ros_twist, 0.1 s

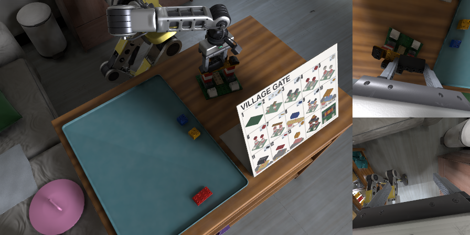R 281 -371 887, 0 0 -100, 0 -100 0, 110. L -71 546 935, 0 0 -100, 100 -6 0, 63. Base. Camera 404 1065 1735, -25 -44 -86, -83 56 -4

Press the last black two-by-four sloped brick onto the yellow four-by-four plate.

right_twist: {linear: {x: 0.000, y: 0.000, z: 0.000}, angular: {x: 0.00, y: 0.00, z: 0.00}}
right_gripper: {position: 0.110}
left_twist: {linear: {x: -0.106, y: -0.027, z: 0.024}, angular: {x: 0.02, y: 0.00, z: -0.60}}
left_gripper: {position: 0.053}
cmd_vel: {linear: {x: 0.000, y: 0.000}, angular: {z: 0.00}}
